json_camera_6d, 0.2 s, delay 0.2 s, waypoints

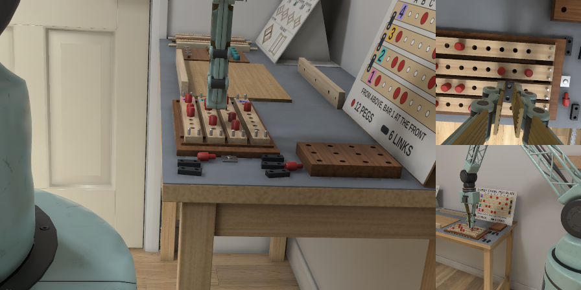R -2 -88 1048, -6 95 30, 3 30 -95, 13. Camera 327, 6 -95 -32
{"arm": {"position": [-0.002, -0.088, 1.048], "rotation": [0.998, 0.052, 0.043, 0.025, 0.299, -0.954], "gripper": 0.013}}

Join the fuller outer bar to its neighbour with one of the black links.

{"arm": {"position": [-0.022, -0.117, 1.133], "rotation": [0.998, 0.060, 0.021, 0.001, 0.319, -0.948], "gripper": 0.000}}
